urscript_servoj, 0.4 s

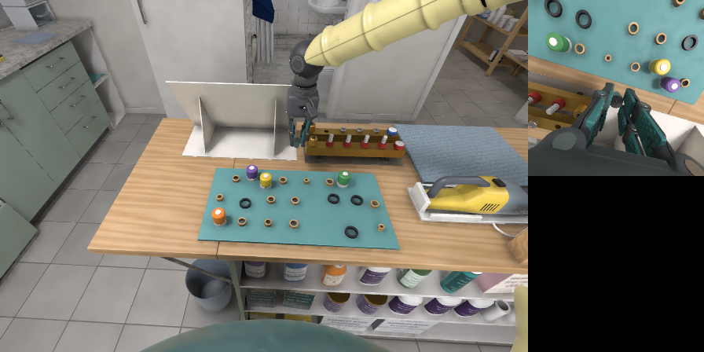R joints 133 24 35 102 -51 -56 51, 751 -131 149, 0 1 -100, 8 100 1, 19. Torso joints 652. Base. Camera 131 -4 622, 70 -3 -72, -4 -100 0
servoj([2.3207, 0.4119, 0.6171, 1.7757, -0.8880, -0.9728, 0.8893])
rq_move(212)
set_torso([0.652])
set_base([0.000, 0.000, 0.0000])

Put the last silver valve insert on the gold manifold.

servoj([2.2859, 0.5028, 0.5873, 1.6259, -0.8954, -1.0634, 0.7094])
rq_move(254)
set_torso([0.653])
